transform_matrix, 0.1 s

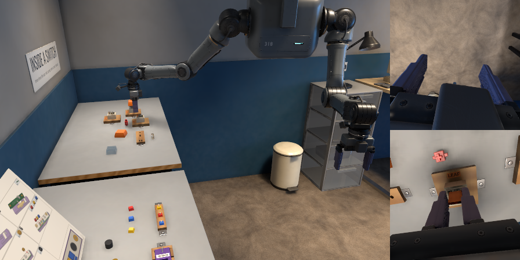R -139 -778 92, 0 0 -100, -96 -26 0, 25. L 495 194 89, 0 0 -100, 0 -100 0, 94. Base. Camera 1476 -327 643, -92 -6 -39, -6 100 -2
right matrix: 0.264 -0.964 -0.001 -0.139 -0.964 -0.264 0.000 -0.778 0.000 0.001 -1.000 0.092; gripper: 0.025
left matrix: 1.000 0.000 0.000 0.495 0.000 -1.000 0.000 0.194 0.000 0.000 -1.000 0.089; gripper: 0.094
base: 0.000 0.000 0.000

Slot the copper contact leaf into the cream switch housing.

right matrix: 0.260 -0.966 -0.001 -0.140 -0.966 -0.260 0.000 -0.778 0.000 0.001 -1.000 0.090; gripper: 0.020
